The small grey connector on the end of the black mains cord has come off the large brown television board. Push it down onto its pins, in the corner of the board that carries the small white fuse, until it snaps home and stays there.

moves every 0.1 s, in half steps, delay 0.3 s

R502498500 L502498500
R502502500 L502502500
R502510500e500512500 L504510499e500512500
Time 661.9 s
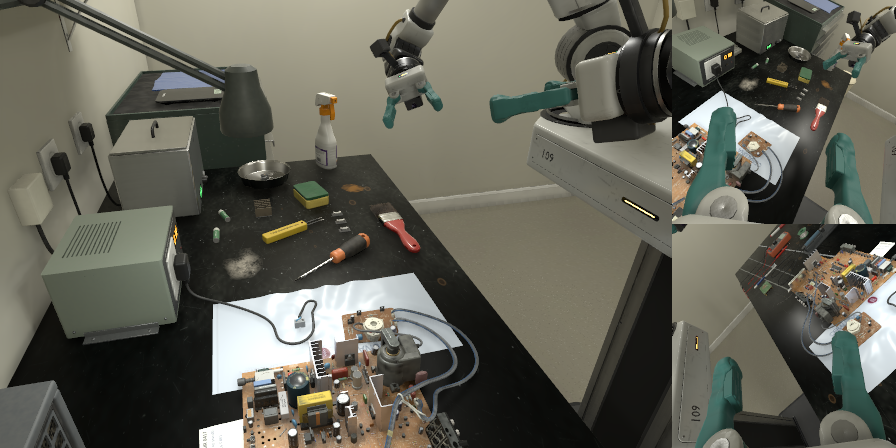C529 R532556445501537407409539514072e573476464 L545529364445536575581499559072e623466368

R504522499e502524500 L504522501e500524502
R504534499e502538500 L502534500e501538504
R502544501e498544500 L502544500e500544498
R502554501e492552502 L502554500e498548492
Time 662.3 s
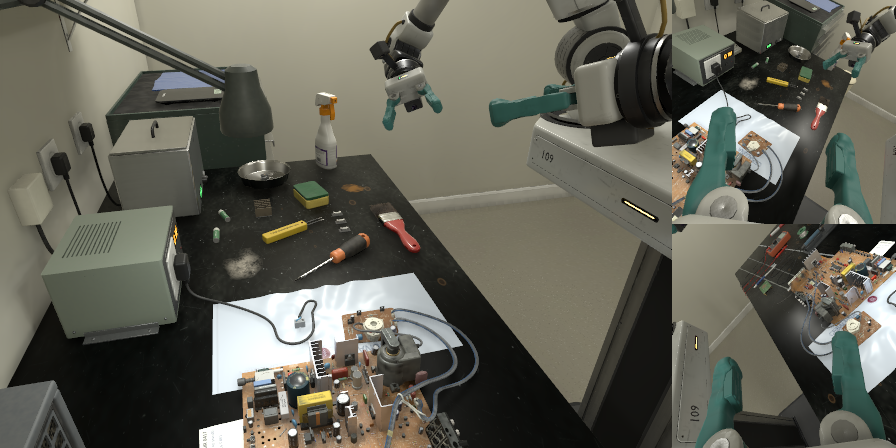C529 R532557445501537407409539514072e573477464 L545531364445536575581499559072e623467368

R502556500e494552501 L502556501e498548492
R502548500e498548500 L502548500e500546498
R502544500e500546500 L504544499e500546500
R502544500e500546500 L504544499e500546500
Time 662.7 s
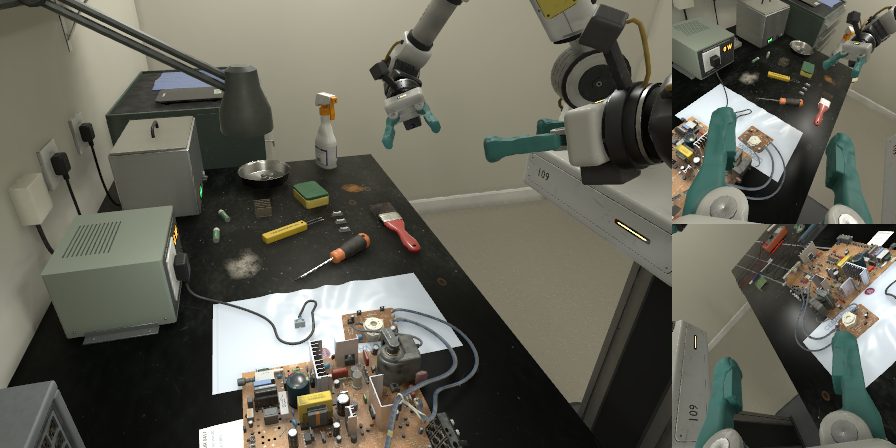C529 R532567445501537407409539514072e572485464 L545540364445536576581499559072e623475367

R504546499e500546500 L502546501e500546500
R502542500e502546500 L502544500e500546502
R502542500e502544500 L502542500e500546502
R502544500e500546500 L504544499e500546500
